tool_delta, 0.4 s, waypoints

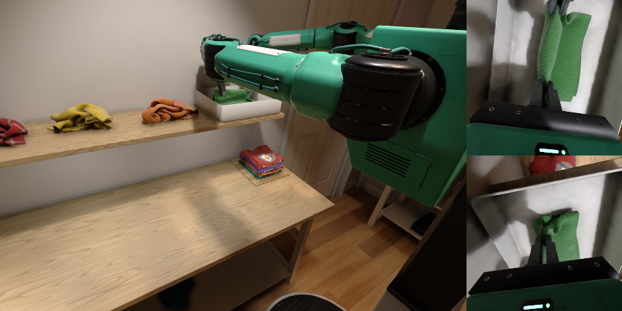R 89 295 1159, -12 99 -3, 52 4 -86, 7. L -30 300 1087, 23 95 19, 51 5 -86, 9. Base. Camera 757, 3 51 86, 100 -7 0

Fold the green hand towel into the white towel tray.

R503512526497500500497 L491511525496500500496 B500500500
